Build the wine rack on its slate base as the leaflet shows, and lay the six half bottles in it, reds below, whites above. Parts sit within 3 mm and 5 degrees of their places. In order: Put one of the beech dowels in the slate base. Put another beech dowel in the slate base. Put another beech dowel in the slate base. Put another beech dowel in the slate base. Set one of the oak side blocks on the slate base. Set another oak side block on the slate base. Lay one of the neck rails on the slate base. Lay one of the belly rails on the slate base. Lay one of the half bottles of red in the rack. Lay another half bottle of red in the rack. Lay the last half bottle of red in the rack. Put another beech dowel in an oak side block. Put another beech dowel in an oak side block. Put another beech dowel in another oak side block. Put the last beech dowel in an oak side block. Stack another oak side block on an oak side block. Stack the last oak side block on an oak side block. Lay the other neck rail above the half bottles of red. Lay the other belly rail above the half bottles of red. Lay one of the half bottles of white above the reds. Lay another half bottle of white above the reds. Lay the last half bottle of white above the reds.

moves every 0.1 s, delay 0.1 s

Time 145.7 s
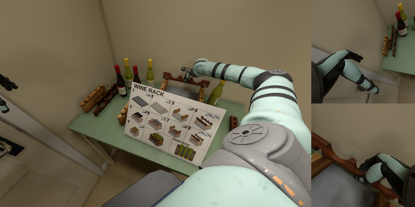C548 R552619411472596509533501594009t513528605i520549605m506550605e595557323 L401557305500600500552500415081t513510603i518411604m503410605e375524221 E468546

R499504498499502500500
R497510498499503500500
R498511498499502499500
R499509498
hold
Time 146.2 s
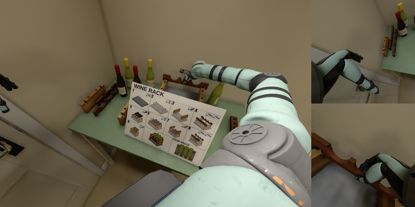C548 R552624411473596508536502593009t513528605i520549605m506550605e594560324 L401557305500600500552500415081t513510603i518411604m503410605e375524221 E468546

R500499498
R500498498
hold
hold
hold
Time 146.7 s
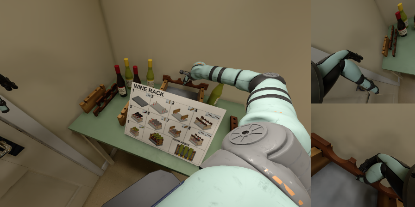C548 R552625411473596508536502593009t513528605i520549605m506550605e593560324 L401557305500600500552500415081t513510603i518411604m503410605e375524221 E468546

hold
hold
R499499499500500501500
R499500499
R500501498
R500501498
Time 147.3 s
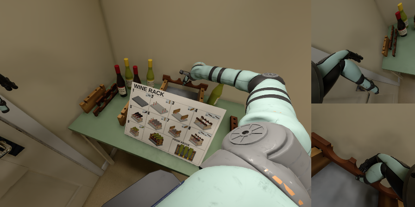C548 R551625411472596508536502593009t513528605i520549605m506550605e593561325 L401557305500600500552500415081t513510603i518411604m503410605e375524221 E468546

R500500499
hold
R499498497
R499498497i499492498
R500499499
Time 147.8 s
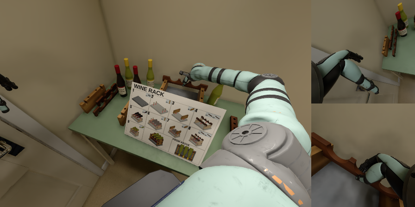C548 R551626411472596508536502593009t513528605i520549605m506550605e593561324 L401557305500600500552500415081t513510603i518411604m503410605e375524221 E468546

R500501499
R500502499
R500502499
R500502498
R500503498
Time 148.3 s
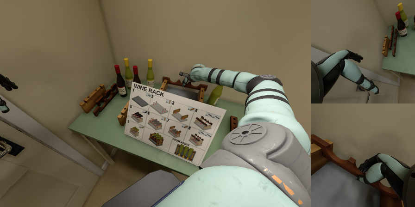C548 R552628411472596508536503593009t513528605i521549606m506550605e593562325 L401557305500600500552500415081t513510603i518411604m503410605e375524221 E468546

R499503499
R499502499
R500502498
R500503498
R500503499
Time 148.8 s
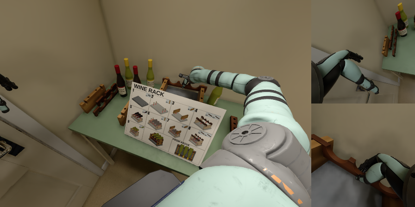C548 R552631411472596508536503593009t513528605i521549606m506550605e592564325 L401557305500600500552500415081t513510603i518411604m503410605e375524221 E468546

R500501499
hold
hold
R500500499t501509497i499495498m499496498
Rt500499500i500499500m500499500
R499499498i500501500m500501500
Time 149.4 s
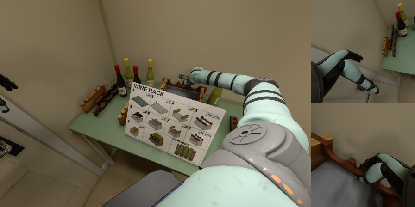C548 R552632411472596508536502593009t513528605i521549606m506550605e592565325 L401557305500600500552500415081t513510603i518411604m503410605e375524221 E468546

Rt500499500i500502500m500502500
R500498499t500499500i500503500m500503500
R500495499t500497500i500503500m500503500
R501486498t500492500i499509500m500507500
R501477497t500494500i499507499
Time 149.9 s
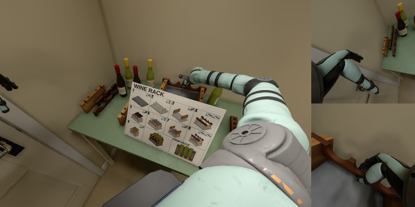C548 R552632411472596508536503593015t513525605i521552606m506553605e592565325 L401557305500600500552500415081t513510603i518411604m503410605e375524221 E468546

R498466493500497499500t500497500m500504500
R492460487500493499500i500501499
R482463478499488498500
R474468471499484496500
R471471467499482496500
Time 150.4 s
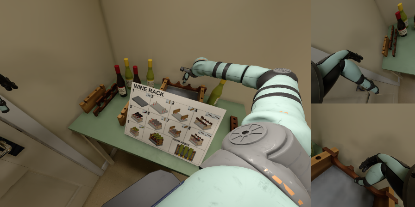C548 R548615406473596506526502596026t512520605i520559605m506559605e597554322 L401557305500600500552500415081t513510603i518411604m503410605e375524221 E468546

R471472465499481496500
R473473463499481496500
R475472461499481495500
R476472461499481495500
R476473461500481495500
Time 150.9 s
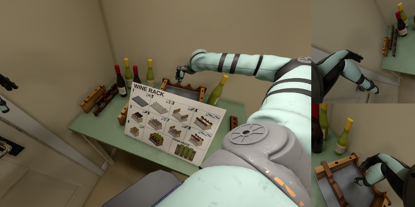C548 R534601387482598498493501600026t512520605i520559605m506559605e601543318 L401557305500600500552500415081t513510603i518411604m503410605e375524221 E468546

R475473461500481496500
R475473462500481496500
R475473462500481496500
R476474462501481496500
R479475461502481496500
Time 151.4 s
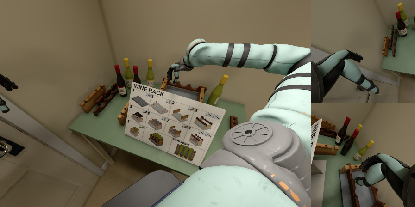C548 R521587367492600495459502591026t512520605i520559605m506559605e601536316 L401557305500600500552500415081t513510603i518411604m503410605e375524221 E468546

R482476460502481497500
R485478459501481498500
R489481458501482499500
R493484462501484499500
R496487467501487499500
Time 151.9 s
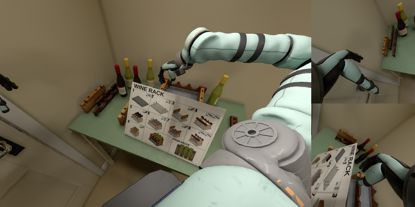C548 R512575345499600498430501572026t512520605i520559605m506559605e602531314 L401557305500600500552500415081t513510603i518411604m503410605e375524221 E468546

R498490474501490500500
R499493482501492500500
R499496490
hold
hold
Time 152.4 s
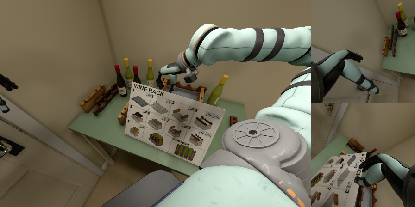C548 R511571334500600501419500559026t512520605i520559605m506559605e603527310 L401557306500600500552500415081t513510603i518411604m503410605e375524222 E468546

R501498499
hold
hold
hold
R500496499e499497502 L500496498e501495500
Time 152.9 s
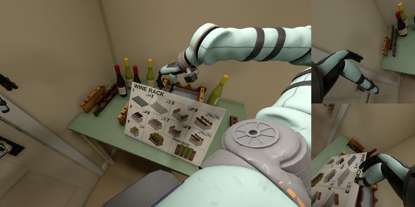C548 R511571334500600500419500559026t512520605i520559605m506559605e603526310 L401557305500600500552500415081t513510603i518411604m503410605e375524221 E468546

R500489498e500493502 L500489498e502487498
R500482498e500489503 L501482498e503480498
R501482498e500489504 L501481498e503479499
R501486499e500492504 L500485499e502483499
Le501492500
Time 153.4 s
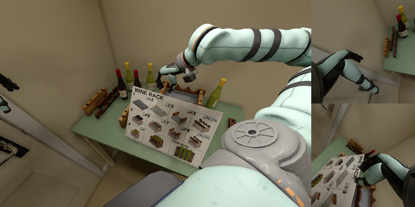C548 R510571335500600500419500559026t512520605i520559605m506559605e602529312 L400557307500600500552500415081t513510603i518411604m503410605e375522222 E468546

hold
hold
R499497499
hold
L501498498
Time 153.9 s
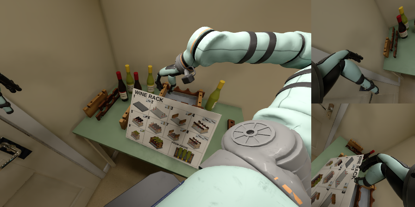C547 R509572336500600500419500559026t512520605i520559605m506559605e602530313 L400558307500600500552499415081t513510603i518411604m503410605e375522222 E468546

B500500497
B500501491
B500501484
B500501477
B499502470
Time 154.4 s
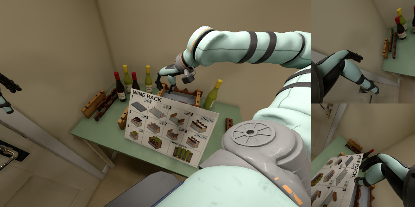C547 R509572336500600500419500559026t512520605i520559605m506559605e602530313 L400558307500600500552500415081t513510603i518411604m503410605e375522222 E468546

B499502464
B500502458
B500503453
B499504447
B499504442
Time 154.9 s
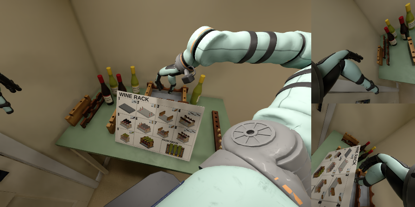C547 R509572336500600500419500559026t512520605i520559605m506559605e602530313 L400558307500600500552500415081t513510603i518411604m503410605e375522222 E468546

B500504437
B500504433
B499504429
B499504425
B499505423
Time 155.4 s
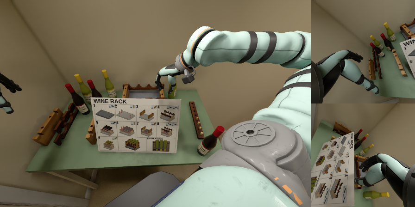C547 R509572336500600500419500559026t512520605i520559605m506559605e602530313 L400558307500600500552500415081t513510603i518411604m503410605e376522222 E468546

B499505421
B500505419
B500505417
B499505417
B499505417
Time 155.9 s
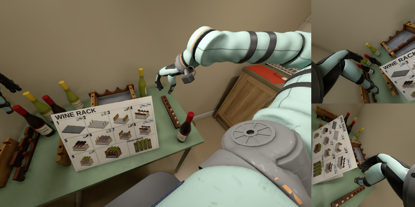C547 R509572336500600500419500559026t512520605i520559605m506559605e602530313 L400558307500600500552500415081t513510603i518411604m503410605e375522222 E468546

B499505417
B499505418
B499505420
B500505422
B500505424
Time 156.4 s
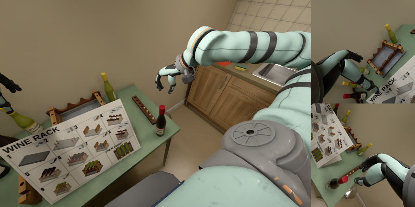C547 R509572336500600500419500559026t512520605i520559605m506559605e602530313 L400558307500600500552500415081t513510603i518411604m503410605e375522222 E468546

B499504427
B499504431
B500504435
B500504439
B499503445
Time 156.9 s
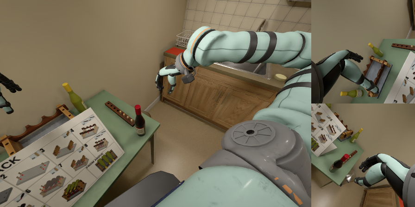C547 R509572336500600500419500559026t512520605i520559605m506559605e602530313 L400558307500600500552500415081t513510603i518411604m503410605e375522222 E468546

B499503450
B500503455
B500502461
R500499499 B499502468
B499502474
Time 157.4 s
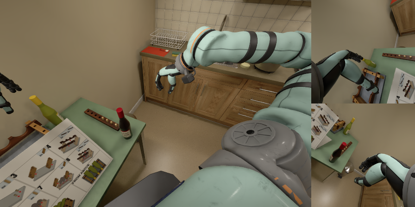C547 R509572336500600500419500559026t512520605i520559605m506559605e602530313 L400558307500600500552500415081t513510603i518411604m503410605e375522222 E468546

B500501481
B500500487
hold
hold
hold
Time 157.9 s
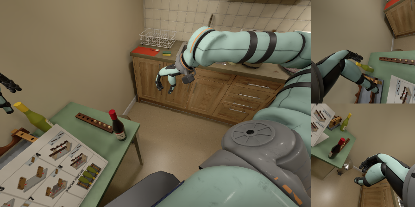C547 R509572336500600500419500559026t512520605i520559605m506559605e602530313 L400558307500600500552500415081t513510603i518411604m503410605e375522222 E468546

hold
E504500
E520500
E547500
E579500
E610500
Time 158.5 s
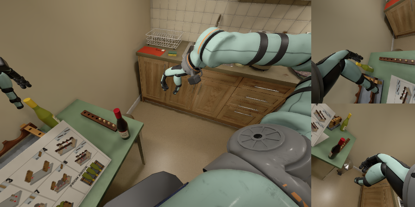C547 R517572335500600500424500565026t512520605i520559605m506559605e608530305 L406558315500600500546500411081t513510603i518411604m503410605e375522232 E473546

E633500
E647500
E650500
E641500
E623500
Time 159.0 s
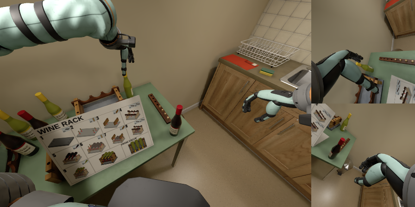C547 R580572298500600500483500599026t512520605i520559605m506559605e631530217 L482558355500600500478500403081t513510603i518411604m503410605e405522311 E513546

E595500
E560500
hold
hold
hold
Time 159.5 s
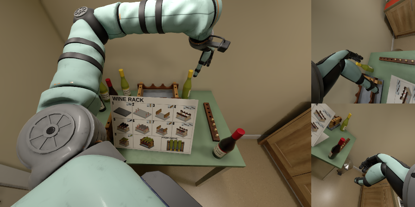C547 R603572252500600500532500595026t512520605i520559605m506559605e609530157 L543558348500600500434500425081t513510603i518411604m503410605e455522346 E541546

hold
hold
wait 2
Le504509503
Le507522507
Le509531509
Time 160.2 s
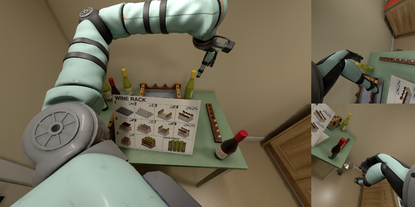C547 R603572251500600500533500594026t512520605i520559605m506559605e608530156 L545558347500600500433500425081t513510603i518411604m503410605e456524347 E542546

Le512534508
Le513535507
Le514536505
Le518533502
Le513525501
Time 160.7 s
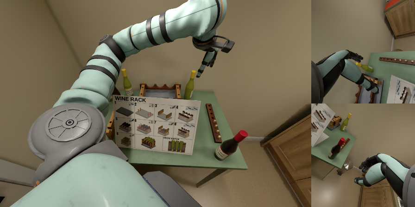C547 R603572251500600500533500594026t512520605i520559605m506559605e608530155 L545558347500600500433500425081t513510603i518411604m503410605e462542350 E542546

hold
hold
hold
hold
hold
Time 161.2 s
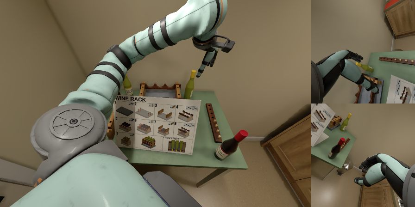C547 R603572251500600500533500594026t512520605i520559605m506559605e608530155 L545558347500600500433500425081t513510603i518411604m503410605e465548351 E542546

Li501500500
Lm501500500
Li502500500m502500500
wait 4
L497499501i500501500
L486501507501497498500t500496501i500505501m500505500
L472504513502493495500i500505501
L460506519502490493500t500496501m500505500e457513498
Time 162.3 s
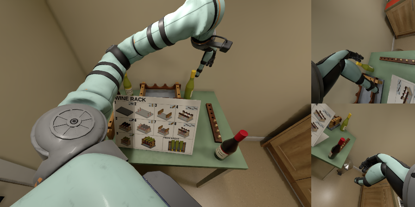C547 R603572251500600500533500594026t512520605i520559605m506559605e608530155 L542558349501600500435501424081t513510604i520413605m505411605e462548351 E542546

L454507523502488492500t500495501i500503500m500501500e450515494
L453509525503487492500t500498500i500501500m500501500e447515490
L454511525503487491500
L456513525503486491500t500501500i500499500
L457515525503486491500e452514477
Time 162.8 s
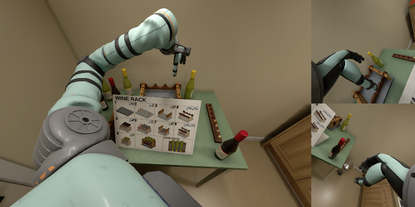C547 R603572251500600500533500594026t512520605i520559605m506559605e609530155 L520563361517598507454514412075t513504605i520417605m505416605e435556346 E542546

L459516524502486490500e457518475
L460517523502485490500e463522474
L459517524502485490500e470529473
L458517524501485490500e475535472
L456517523501485490500
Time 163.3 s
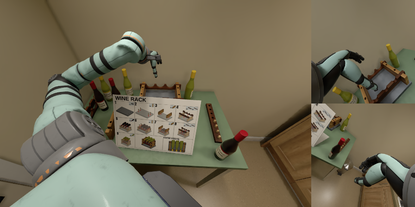C547 R604572251500600500533500594026t512520605i520559605m506559605e609530156 L498572376532593517483524404076t513505605i520417605m505416605e412567332 E542546

L455515523501485490500
L454514522501486490500
L453515520500487490500
L452515518500487490500
L452515516500487489500
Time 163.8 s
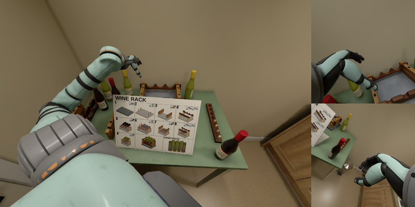C547 R604572251500600500533500594026t512520605i520559605m506559605e609530156 L474581389545585528512525404076t513505605i520417605m505416605e404585316 E542546

L452517513500487489500
L453520511500486488500
L455523507500486488500
L457526502501487487500
L462529498501487487500
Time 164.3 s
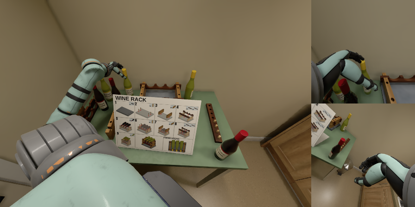C547 R604572251500600500533500594026t512520605i520559605m506559605e609530156 L448590396554574540540519410076t513505605i520417605m505416605e402598300 E542546

L466532494500487487500
L472533491500488487500
L476532489500488488500
L482529489500490490500
L486525489500492492500
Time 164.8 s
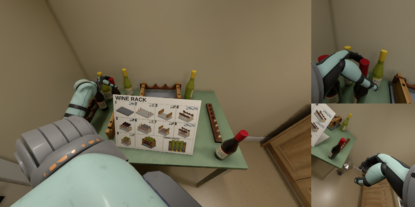C547 R604572251500600500533500594026t512520605i520559605m506559605e609530156 L430607393560560554563507422076t513505605i520417605m505416605e408611283 E542546

L490519491500494493500
L493513494500495495500
L496507497
hold
hold
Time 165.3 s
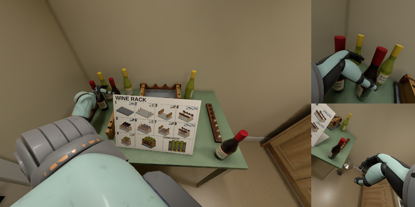C547 R604572251500600500533500594026t512520605i520559605m506559605e609530156 L425617390560553560571500430076t513505605i520417605m505416605e414616276 E542546

hold
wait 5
L501497500
hold
hold
hold
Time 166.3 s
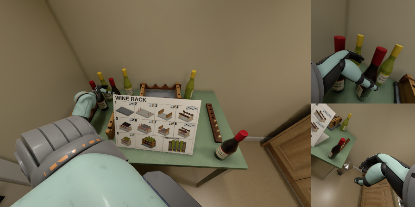C547 R604572251500600500533500594026t512520605i520559605m506559605e609530156 L425616390560553560571500430076t513505605i520417605m505416605e414616276 E542546

L503510504500500499500
L507521508501501499500
L508526508
L507526507
L505526505
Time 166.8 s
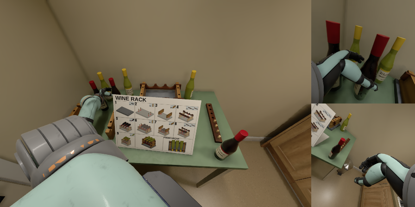C547 R604572251500600500533500594026t512520605i520559605m506559605e609530156 L428626393561552560570500429076t513505605i520417605m505416605e417618277 E542546

L505524504
L504519503
L502513502
L501506501
hold
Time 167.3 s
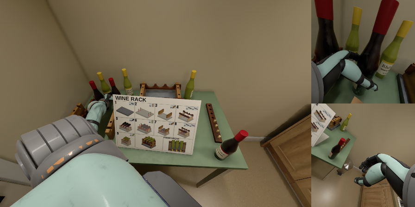C547 R604572251500600500533500594026t512520605i520559605m506559605e609530156 L430637395561552560570500429076t513505605i520417605m505416605e421620278 E542546

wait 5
Lt500496500i500505500m500505500
hold
Li500505500m500505500
Lt500497500i500505500m500505500
Lt500497500i500505500m500505500
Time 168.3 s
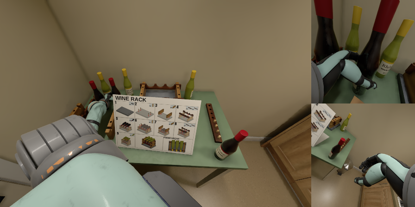C547 R604572251500600500533500594026t512520605i520559605m506559605e609530156 L430637395561552560570500429067t513501605i520422605m505421605e421620278 E542546

Lt500497500i500505500m500505500
Lt500497500i500499500m501500500
Lt500497500m500499500
Lt500497500i500498500
Lt500497500
Lt500497500
Lt500497500
Lt500497500
Lt500497500
hold
Lt500501500i500501500m500501500
Lt500490499i500506500m500506499
Lt501479497i499512500m500512499
Lt502470494i499516500m500515498
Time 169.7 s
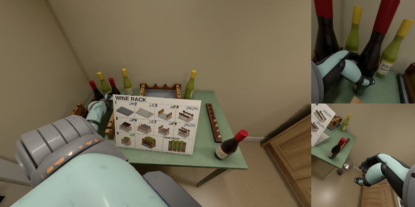C547 R604572251500600500533500594026t512520605i520559605m506559605e609530156 L430637395561552560570500429054t513491605i520425605m505425605e421620278 E542546

hold
L500492500501501500500t502470493i499517499m500517498
L501481501502502500500m500516497
L504468503505504502500i499516498
L507459505509507505500t506469493
L509455506512510507500
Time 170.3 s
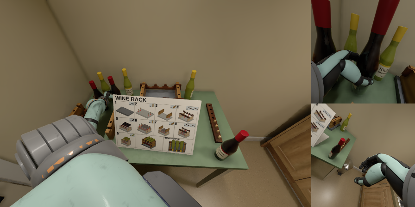C547 R604572251500600500533500594026t512520605i520559605m506559605e609530155 L431630395562551560568503427051t510490605i520427606m505426605e419618278 E542546

L511455506513511508500
L512456505513511508500
L512458504513511509500
L513461502513511509500
L514463499513510509500
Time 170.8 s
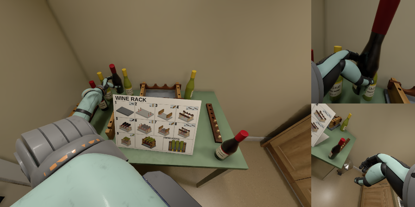C547 R604572251500600500533500594026t512520605i520559605m506559605e609530155 L437608399566547558550530419051t511491605i520428605m505427605e407609284 E542546

L515466497512510510500
L516469496512510510500
L517472494512511510500t506468492i499514499m499515497
L518475493511511511500
L519478493511510511500
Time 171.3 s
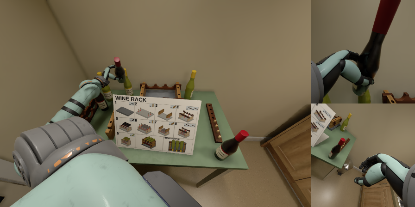C547 R604572251500600500533500594026t512520605i520559605m506559605e609530155 L446592398568547556525556421051t512491605i520428605m505427605e396596288 E542546

L520481492511510511500
L520484492510511512500
L520487493509511512500
L521489494509510512500t502468492m501513498
L521491495509510513500
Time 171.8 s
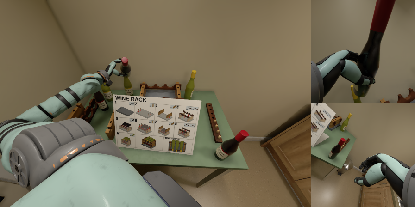C547 R604572251500600500533500594026t512520605i520559605m506559605e609530155 L456584395568552552496573432051t515492605i519428605m504428605e388578294 E542546

L521493497509510514500
L521496499509510514500t501468493
L521497501508510513500
L521499502507510514500
L521500504507510515500
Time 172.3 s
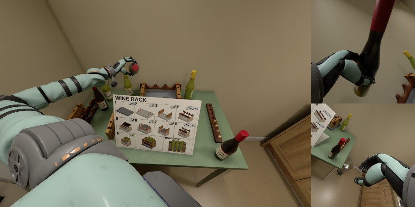C547 R604572251500600500533500594026t512520605i520559605m506559605e609530155 L468583395563561549465578448051t515492605i519428605m505428605e389563305 E542546

L521502506507509515500t500468493
L521504507507508515500
L521506508507508515500
L520507509506508516500
L520508510506508516500
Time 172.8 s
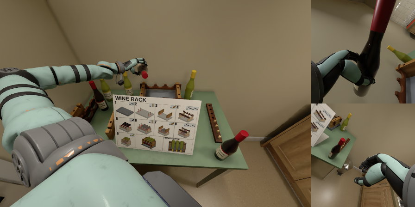C547 R604572251500600500533500594026t512520605i520559605m506559605e609530155 L479588399552571547436569467051t514492605i520428605m505428605e397549319 E542546

L519510510506507516500
L518511510505506517500
L517512510504506517500t499468493
L518514510504506517500
L519516508504506517500
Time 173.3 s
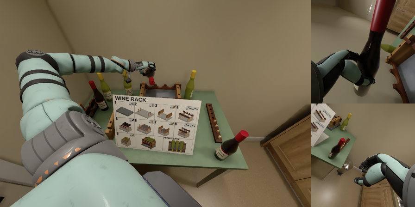C547 R604572251500600500533500594026t512520605i520559605m506559605e609530155 L489596406535580548414548483051t514492605i520428605m505428605e410543331 E542546

L519517507504506517500
L519517506503506518500
L519518506503506518500
L518518506503506517500t500467492
L517518504502505517500
